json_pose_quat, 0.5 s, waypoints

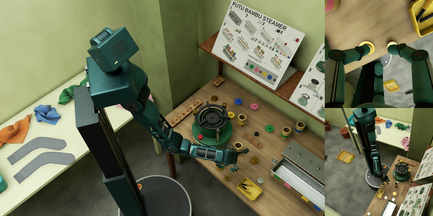R 463 -113 85, 0 1 -100, -52 -85 -1, 39, tips 0 -28 153, 24 14 152, -24 14 152. Base. Camera 111 -838 1648, 5 61 -79, 97 -22 -11
{"arm": {"position": [0.463, -0.113, 0.085], "rotation": [0.005, -0.962, 0.272, 0.000], "gripper": 0.039, "thumb": [0.000, -0.028, 0.153], "index": [0.024, 0.014, 0.152], "middle": [-0.024, 0.014, 0.152]}, "base": [0.000, 0.000, 0.000]}

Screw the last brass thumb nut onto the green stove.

{"arm": {"position": [0.451, -0.150, 0.055], "rotation": [0.001, -0.962, 0.274, -0.001], "gripper": 0.040, "thumb": [0.000, -0.028, 0.152], "index": [0.025, 0.014, 0.152]}}
